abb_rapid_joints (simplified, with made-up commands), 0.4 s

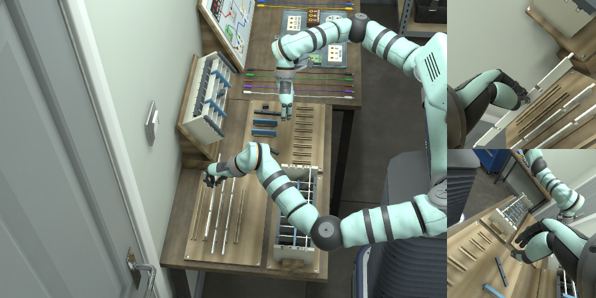R joints 77 66 -50 95 140 -88 -21, 519 -171 172, 0 0 -100, -1 100 0, 14, tips 12 26 104, 18 53 106, 3 53 105. L joints 80 30 -50 70 54 -82 78, 715 72 113, 19 -1 -98, -98 -1 -19, 0, tips 13 -35 104, 18 -43 106, 4 -44 105. Torso joints 182. Base. Camera 462 1104 1523, 13 -63 -76, -99 -14 -6
T_ROB_R: MoveAbsJ [77.3,66.0,-50.0,95.4,140.2,-88.0,-20.7], v10, fine, tool0;
T_ROB_R: g_MoveTo 14.3;
T_ROB_R: Set_thumb [12.5,25.8,104.1];
T_ROB_R: Set_index [18.0,52.6,105.6];
T_ROB_R: Set_middle [3.5,52.8,105.4];
T_ROB_L: MoveAbsJ [79.8,29.5,-49.6,70.4,53.7,-82.4,77.6], v10, fine, tool0;
T_ROB_L: g_MoveTo 0.0;
T_ROB_L: Set_thumb [13.1,-34.7,103.6];
T_ROB_L: Set_index [17.7,-43.1,105.8];
T_ROB_L: Set_middle [3.8,-43.8,105.0];
Set_torso [182.2];
Set_base [0.0,0.0,0.0];

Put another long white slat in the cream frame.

T_ROB_R: MoveAbsJ [77.2,66.0,-50.0,95.3,140.2,-88.0,-20.7], v10, fine, tool0;
T_ROB_R: Set_thumb [12.4,25.3,104.1];
T_ROB_R: Set_middle [3.2,53.1,105.5];
T_ROB_L: MoveAbsJ [73.8,36.8,-48.8,98.0,60.6,-102.8,96.0], v300, fine, tool0;
T_ROB_L: g_MoveTo 0.3;
T_ROB_L: Set_thumb [20.0,-73.0,76.0];
T_ROB_L: Set_index [14.7,-12.8,86.5];
T_ROB_L: Set_middle [4.3,-28.6,95.8];
Set_base [0.1,0.0,0.0];
